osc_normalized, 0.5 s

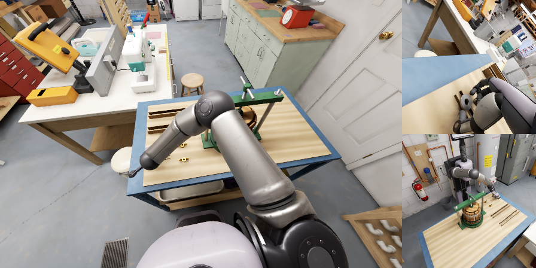R 430 162 873, 0 0 -100, 97 26 0, 24, tips 13 14 91, 13 64 91, 5 36 63, -8 34 56. Base. Head -10 56. Camera 122 -12 1487, 55 -10 -83, -17 -98 0

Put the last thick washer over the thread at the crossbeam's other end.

[0.000, 0.000, 0.000, 0.000, 0.000, 0.000, 0.60, 0.007, 0.031, -0.002, 0.009, -0.030, 0.001, 0.000, 0.000, 0.000, 0.000, 0.000, 0.000, 0.000, 0.000, 0.000, 0.000, 0.000]
